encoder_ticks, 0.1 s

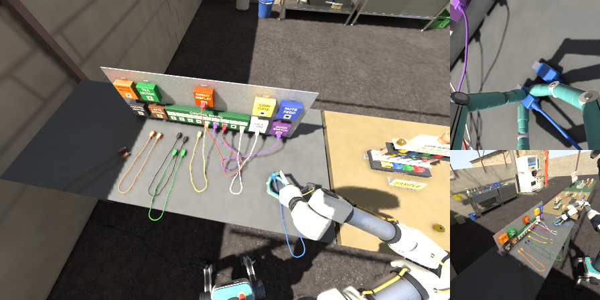R joints 142 82 -98 139 -111 78 61, 596 -281 24, 70 -3 -71, -71 3 -70, 9, tips 0 -6 197, 13 5 199, -13 5 199. Torso joints 84. Base. Camera 401 -20 749, 46 -8 -89, -18 -98 0
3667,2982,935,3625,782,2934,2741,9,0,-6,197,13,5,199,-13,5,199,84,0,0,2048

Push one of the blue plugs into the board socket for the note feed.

3697,2935,978,3596,829,2994,2764,7,0,5,194,-12,-5,189,13,-6,189,86,0,0,2048
